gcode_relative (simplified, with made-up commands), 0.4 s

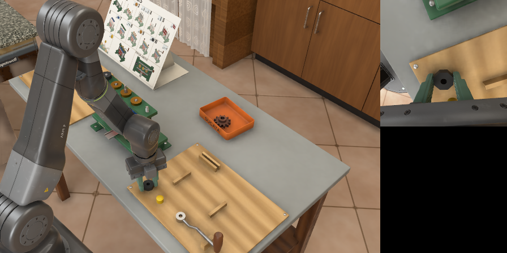R 435 -12 16, 0 0 -100, 92 -39 0, 35. Base. Camera -76 -620 994, 55 48 -68, 66 -75 1

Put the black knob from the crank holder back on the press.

G91 G1 X1.1 Y0.7 Z30.7 A0.0 B0.0 C5.3 S24.8
